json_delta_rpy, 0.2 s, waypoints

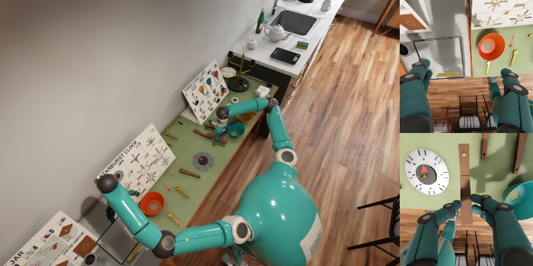R 490 -187 133, 0 1 -100, 21 -98 -1, 16, tips 0 -18 145, 12 15 147, -12 16 147. L 518 481 291, 0 0 -100, 0 -100 0, 126, tips 0 75 145, 12 -74 147, -12 -74 147. Base. Camera 33 530 1298, 40 -46 -80, -76 -65 0

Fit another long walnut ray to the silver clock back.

{"right": {"position": {"x": 0.4, "y": -0.4, "z": -0.3}, "grip": 0.01, "thumb": {"thumb_x": 0.0, "thumb_y": 10.7, "thumb_z": -3.6}, "index": {"index_x": 0.0, "index_y": -7.4, "index_z": -2.5}, "middle": {"middle_x": 0.0, "middle_y": -8.8, "middle_z": -2.7}}, "left": {"position": {"x": 0.2, "y": -0.7, "z": -0.2}}, "base": {"forward": -3.6, "left": 26.2, "turn_left": -0.4}}
